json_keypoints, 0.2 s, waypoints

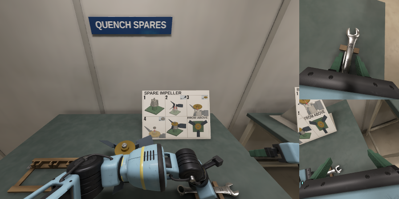R 488 -376 184, 57 0 -82, 0 -100 0, 110. L 435 -200 17, 8 -57 -82, -99 -14 0, 38. Base. Head 7 27. Camera 195 11 522, 88 11 -45, 12 -99 0
{"right": {"points": [418.8, -376.4, 282.5, 487.3, -311.5, 183.9, 487.9, -441.5, 184.4]}, "left": {"points": [425.3, -131.1, 115.0, 406.5, -203.7, 16.9, 464.0, -195.4, 17.0]}, "base": [0.0, 0.0, 0.000], "head": [0.125, 0.472]}

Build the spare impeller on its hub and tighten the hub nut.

{"right": {"points": [418.7, -376.5, 282.3, 487.4, -311.4, 183.9, 487.9, -441.4, 184.2]}, "left": {"points": [425.2, -131.2, 115.1, 425.2, -201.1, 17.0, 445.1, -198.2, 17.1]}, "base": [-0.1, 0.0, 0.000]}
